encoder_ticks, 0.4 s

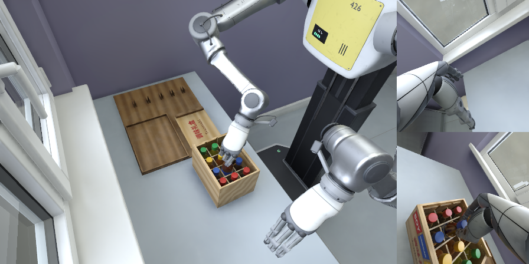R joints 65 23 -98 109 17 -72 80, 526 88 165, 11 -14 -98, 81 59 1, 8, tips 16 33 134, 18 67 136, 7 48 67, -12 46 60. L joints 16 37 2 126 28 -103 30, 566 411 332, 0 0 -100, -98 -17 0, 104, tips 9 10 133, 25 -112 135, 7 -113 135, -11 -113 131. Torso joints 842. Base. Camera 867 538 964, -28 -58 -76, -90 43 0
2786,2311,935,3288,2244,1230,2954,8,16,33,134,18,67,136,7,48,67,-12,46,60,2235,2466,2071,3482,2361,880,2393,104,9,10,133,25,-112,135,7,-113,135,-11,-113,131,842,0,0,2048

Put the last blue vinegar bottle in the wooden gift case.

2747,2292,913,3229,2198,1269,2961,0,22,50,129,20,49,129,7,48,68,-12,46,60,2234,2466,2071,3482,2361,881,2392,104,9,10,133,25,-112,135,7,-113,135,-11,-113,131,842,0,0,2048
